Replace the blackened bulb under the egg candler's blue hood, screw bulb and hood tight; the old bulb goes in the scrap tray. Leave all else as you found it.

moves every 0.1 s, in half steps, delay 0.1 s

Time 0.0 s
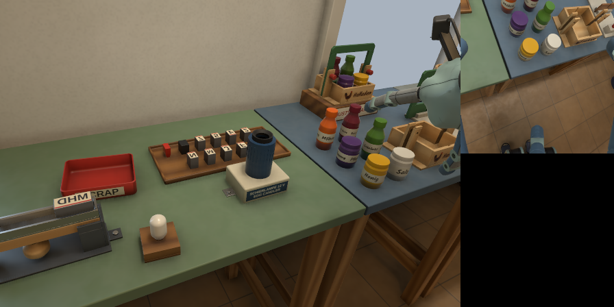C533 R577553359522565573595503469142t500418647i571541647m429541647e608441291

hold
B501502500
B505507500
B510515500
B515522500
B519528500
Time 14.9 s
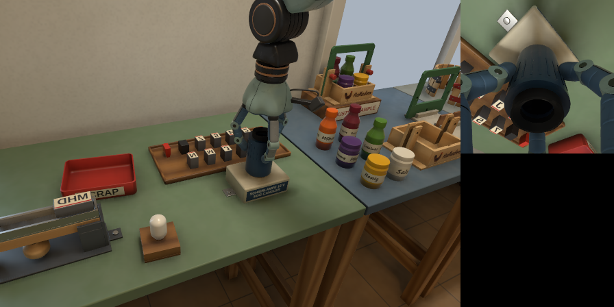C533 R521589390500600499441499420048t500468646i528517646m472516646e562467341

R499498499501398499500
R499498499501398499500
R499498499501402501500t500524490i471481484m530484484
R500498500501418501500t500508498i489493497m511494497
R500498500500440500500t500499500i500501500m499500500
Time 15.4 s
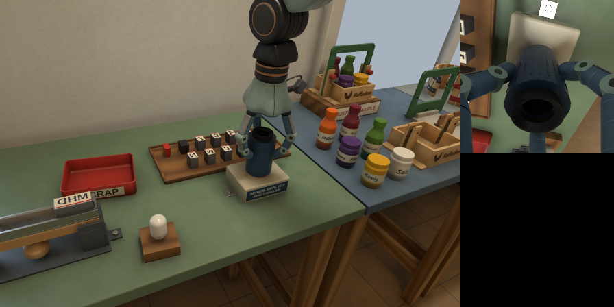C533 R520589390500600500522500402048t500468646i528516646m472516646e562467341

R500500500500466500500t500497500i502502500m497501500
R500500500t500496500i503502500m496502500
hold
hold
R500500500500544500500t500499500i502501500
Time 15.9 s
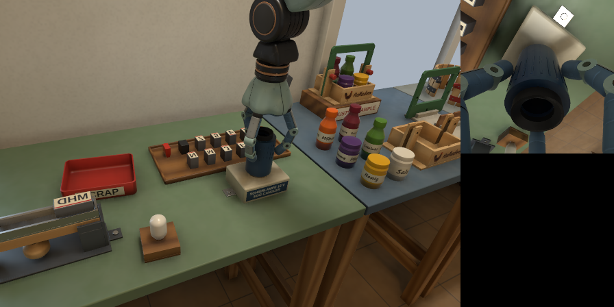C533 R520589390500600500548500413057t500463646i531519646m468518646e562467341

R500500500500586500500t500499500m499501500
R500500500500602500500t500498500
R500500500500602500500i501500500m499501500
R500500500500602500500
R500500500499602501500
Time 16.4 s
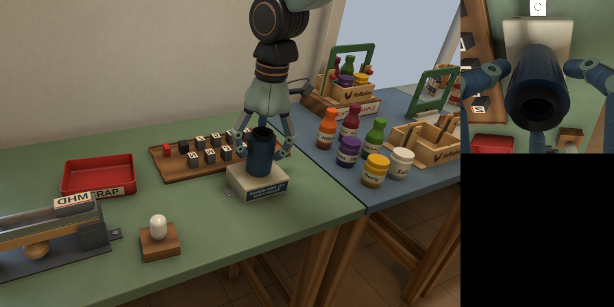C533 R520589390500600500472500404061t500461646i533519646m467519646e562467341

R500500500499604501500
R500500500500604500500
R500500500500604500500
R500500500499602501500
R500500500499602501500
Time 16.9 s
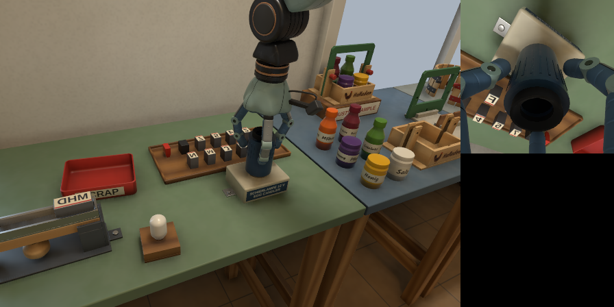C533 R520589390500600500405500468062t500461646i533519646m467519646e562467341

R500500500499602501500
R500500500500604500500
R500500500500602500500
R500500500499602501500
R500500500499600501500
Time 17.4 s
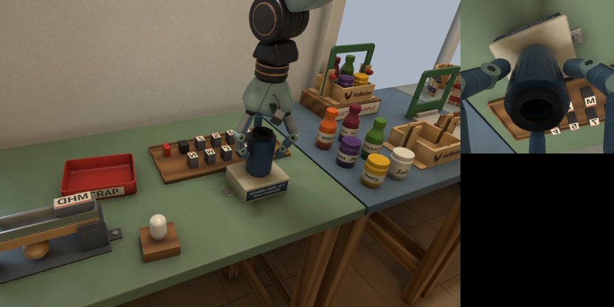C533 R520589390500600501415500553062t500461646i533519646m467519646e562467341

R500500500499600501500
R500500500499598501500t500504500i496498500m504498500
R500500500500582500500
R500500500500558500500t500505500i496498500m504498500
R500500500500532500500t500504500i496498500m504498500
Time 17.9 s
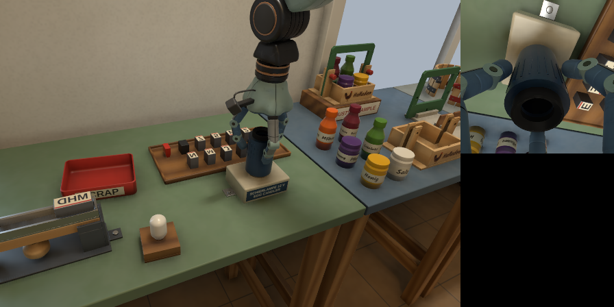C533 R520589390500600500487500599056t500464646i531518646m469518646e562467341

R500500500500502500500t500499500i496498500m499500500
R500500500500458500500t500505498i494496498m506495498
R500500500500420500500t500518494i479487491m522487491
R501500499500402500500t500530488i467480481m535480481
R501500499501398499500t500532486i464478477m538479477
